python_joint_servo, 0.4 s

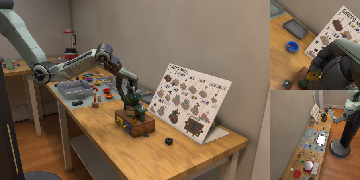R joints 93 29 86 29 -91 -46, 154 -620 925, 1 0 -100, 76 -65 0, 18, tips 15 37 148, 30 73 149, 10 74 150, -14 50 70. Torso joints 661. Base. Camera -873 -936 1327, 91 24 -33, 25 -97 0
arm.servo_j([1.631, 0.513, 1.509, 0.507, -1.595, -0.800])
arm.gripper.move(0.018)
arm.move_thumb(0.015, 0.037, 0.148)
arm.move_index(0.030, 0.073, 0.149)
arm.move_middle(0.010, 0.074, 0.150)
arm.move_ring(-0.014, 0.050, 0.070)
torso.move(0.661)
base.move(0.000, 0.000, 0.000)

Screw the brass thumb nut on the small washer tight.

arm.servo_j([1.597, 0.456, 1.609, 0.373, -1.527, -0.557])
arm.gripper.move(0.003)
arm.move_thumb(0.026, 0.067, 0.137)
arm.move_index(0.028, 0.061, 0.145)
arm.move_middle(0.008, 0.056, 0.142)
arm.move_ring(-0.014, 0.051, 0.068)
